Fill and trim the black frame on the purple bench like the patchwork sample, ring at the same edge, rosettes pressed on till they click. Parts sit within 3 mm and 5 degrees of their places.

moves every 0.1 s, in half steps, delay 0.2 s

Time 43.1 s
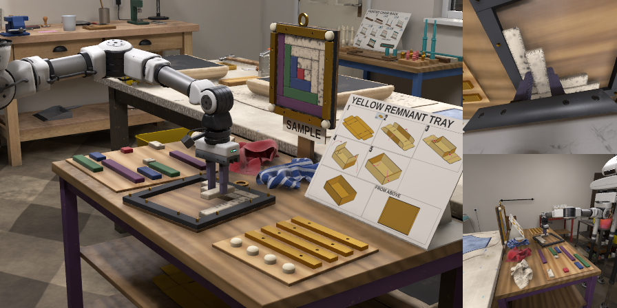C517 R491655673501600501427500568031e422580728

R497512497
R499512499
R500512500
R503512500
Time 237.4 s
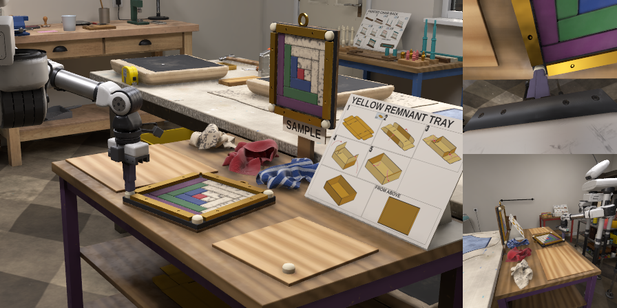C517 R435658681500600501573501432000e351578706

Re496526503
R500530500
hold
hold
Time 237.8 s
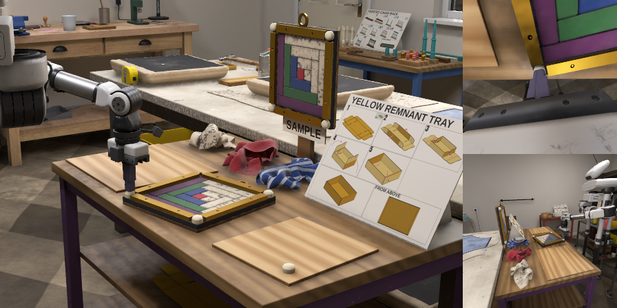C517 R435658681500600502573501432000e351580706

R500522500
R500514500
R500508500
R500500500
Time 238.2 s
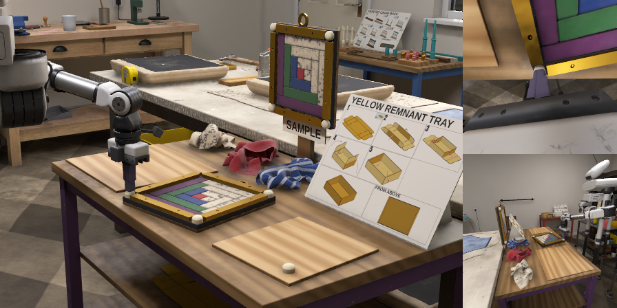C517 R435658681500600501573501432000e351580706

R500492500
R503482499
R509472491
R523466478500500500532
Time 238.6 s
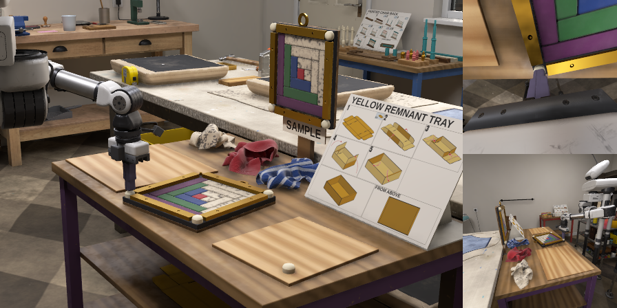C517 R435656681499600501573501432000e351579706

R543468462
R559472445
R570478433498498499500
R577482428
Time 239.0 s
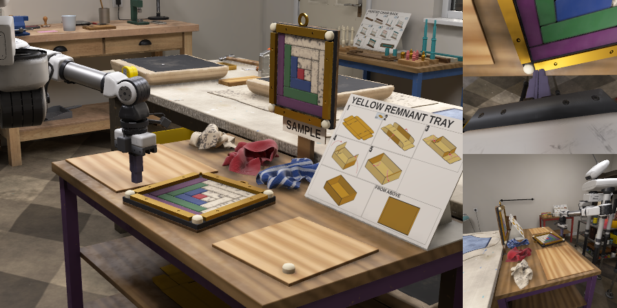C517 R442650675499600501573501432007e357576708

R580486427
R581490425
R579494424498498499500
R579496424
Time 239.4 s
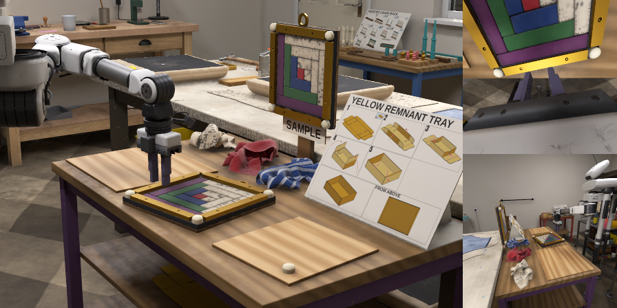C517 R459646660500600501574501432032e384574713

R578496426500498500500
R580498427500498500500
R581500425498498499500
R579502424498498499500
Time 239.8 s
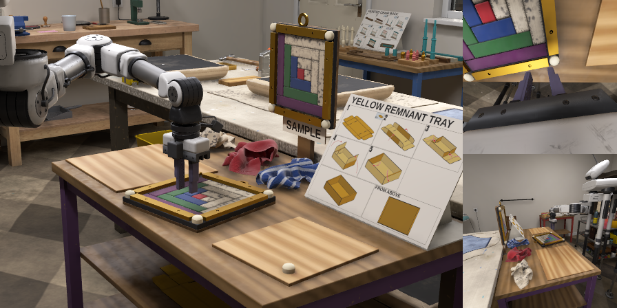C517 R474645646500600501574501433032e412574709

R578502426
R580504427500498500500
R580506427
R580506427499498497500
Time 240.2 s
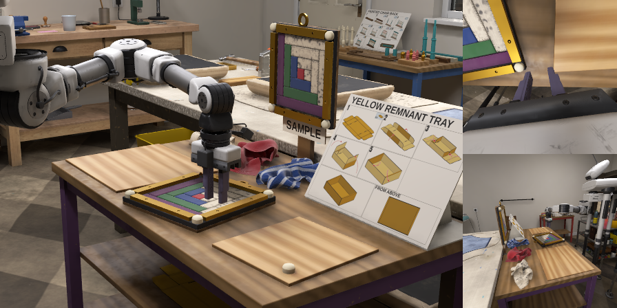C517 R494645627499600501576501434032e436575698

R579508429499498497500
R579510429500498500500
R580512427500498500500
R579514429
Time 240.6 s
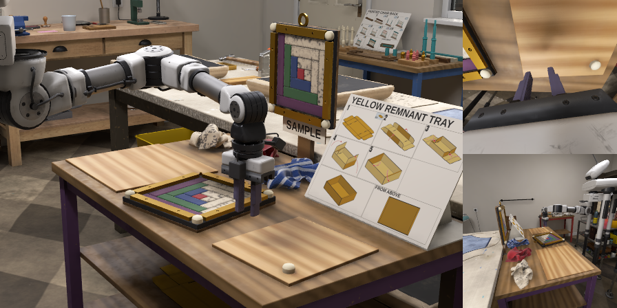C517 R512646611499600500577501436032e454577683

R573516435
R566518440499498497500
R556520451
R542518464
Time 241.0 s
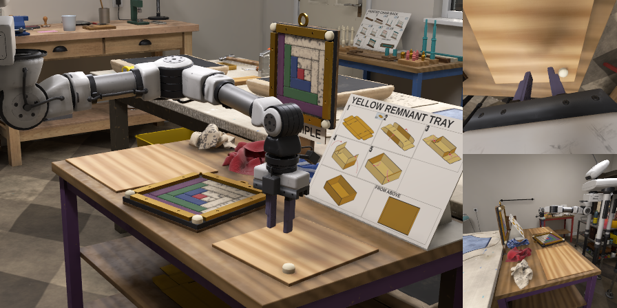C517 R528649596499600500577501437032e467581664

R527514478
R517510489
R509506496500500500500
hold
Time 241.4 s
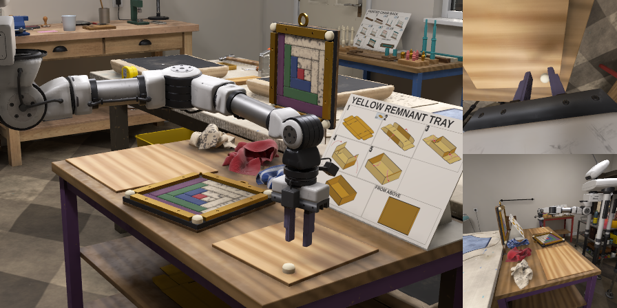C517 R536652589500600500578500437032e473584652

R500500500
hold
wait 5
R496502495
R492504489
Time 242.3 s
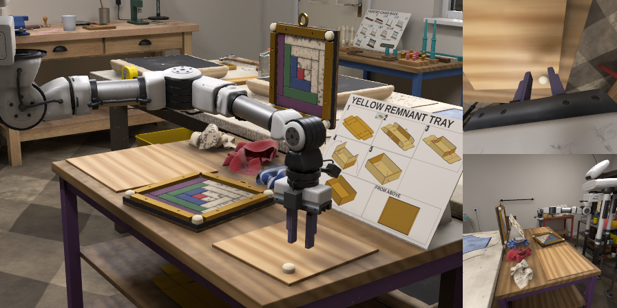C517 R537653588500600500578500437032e473585651

R485508481
R478514473
R475524471503500499500
R478532473
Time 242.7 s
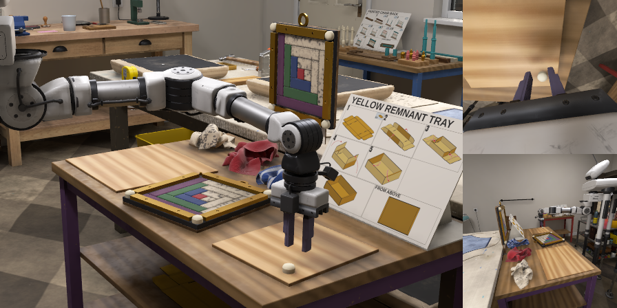C517 R535654585500600500578500437032e473585650

R486532483
R494528494
R498520499
R500514500
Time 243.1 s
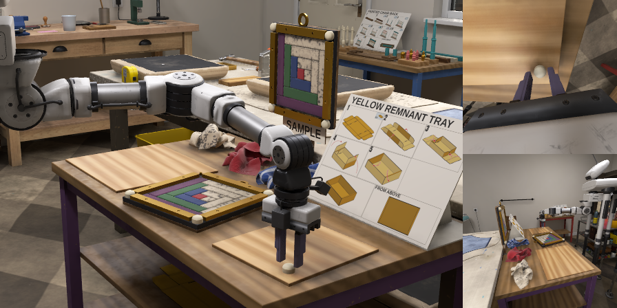C517 R531661581500600501578501437032e474588648

hold
R500502500
R500500500500500500468
hold
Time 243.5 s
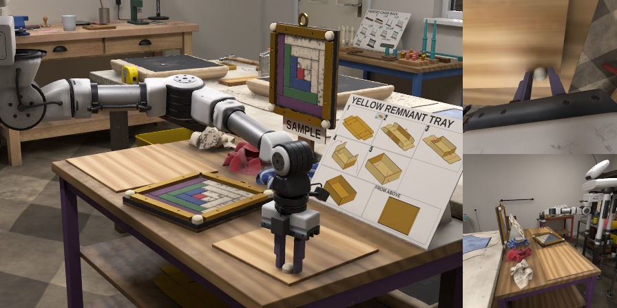C517 R531663581500600501578501437032e474589648

hold
hold
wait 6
R500492500
R500482500
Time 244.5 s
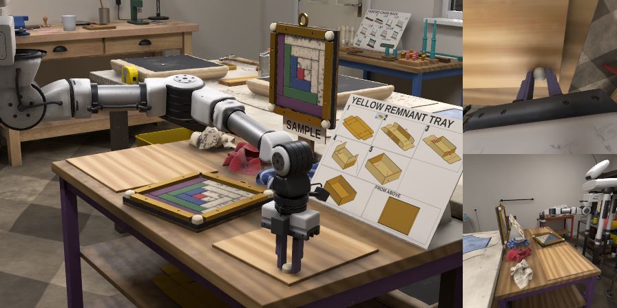C517 R531663581500600501578501437025e474589648

R497468510
R492460523
R487458550
R479464573
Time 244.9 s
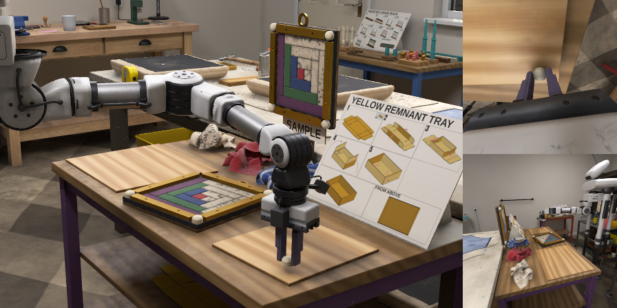C517 R531659581500600501578500437025e474587649

R475470589500502500500e462486584
R472476599
R472480603
R469484604
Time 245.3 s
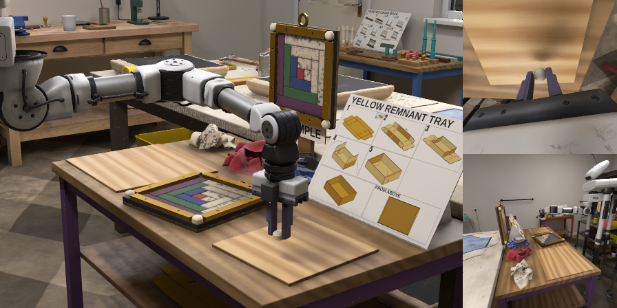C517 R526652596501600501577500437025e468582663

R469488604499502502500
R471490605
R469492604500502500500
R469494604
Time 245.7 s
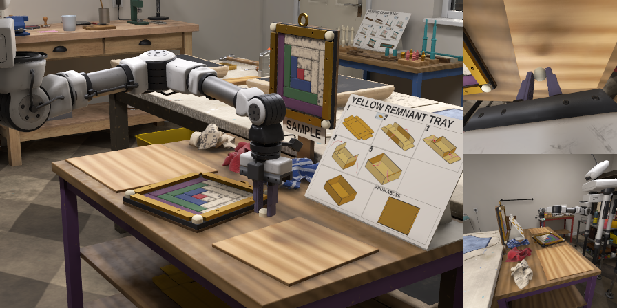C517 R519648621500600501577500436025e456580681

R469496604
R469498604500502500500
R471498605
R471498605501502503500
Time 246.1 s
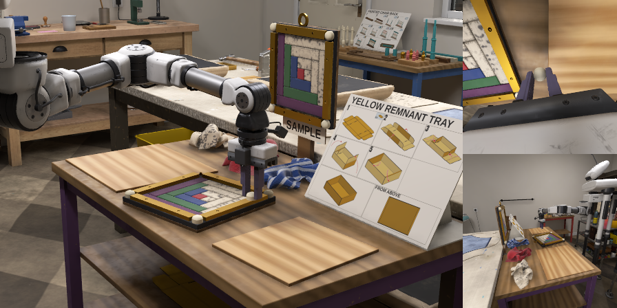C517 R512647644501600501576500435025e441578695

R469500604501502503500
R468502606500502500500
R468504606
R469504604500502500500
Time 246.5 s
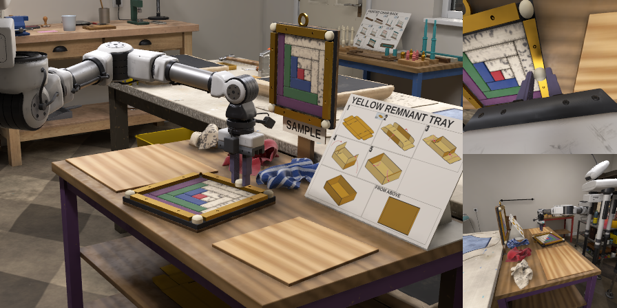C517 R506646664500600500575500434025e426578704

R469504604
R469506604
R469508604
R469508604500502500500
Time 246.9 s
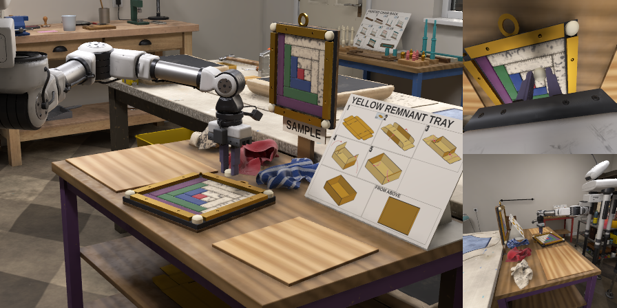C517 R498647690500600500574500433025e412579709

R469510604
R469512604502502501500
R472514599
R476516587
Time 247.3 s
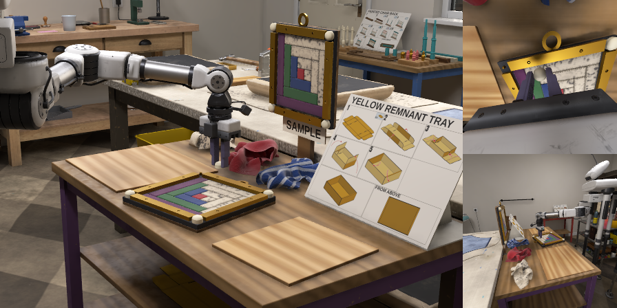C517 R492649710500600499573499432025e402581712

R478518570
R482516554
R489512537
R495508522
